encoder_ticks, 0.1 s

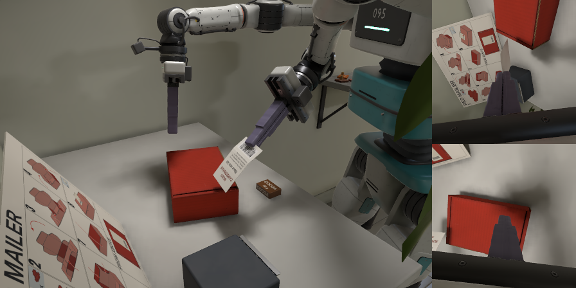R joints 92 -3 -95 30 -77 79 -155, 641 -9 959, 7 21 -98, 13 -97 -20, 0. L joints 109 7 -123 121 -118 104 -132, 462 150 984, 67 50 -55, -56 -15 -81, 0. Torso joints 384. Base. Camera 586 718 1256, -7 -90 -43, -100 9 -2
3091,2016,966,2386,1174,2947,281,0,3289,2127,654,3426,710,3227,550,0,384,0,0,2048

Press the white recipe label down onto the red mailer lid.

3091,2016,967,2386,1174,2947,281,0,3259,2044,661,3336,700,3210,526,0,384,0,0,2048
